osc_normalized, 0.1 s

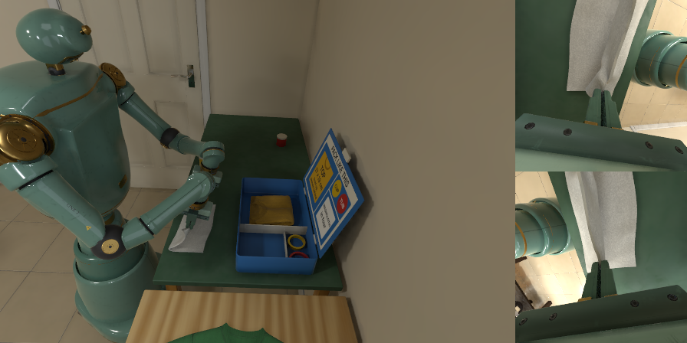R 403 -98 854, -27 5 -96, 96 0 -27, 3. L 413 72 851, -27 -5 -96, -96 2 27, 4. Base. Camera 615 -762 1597, 2 80 -59, 100 2 5

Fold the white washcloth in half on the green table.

[0.033, -0.002, -0.046, -0.002, 0.050, 0.007, 1.00, 0.037, -0.006, -0.043, -0.003, 0.043, -0.002, 0.95, 0.000, 0.000, 0.000]
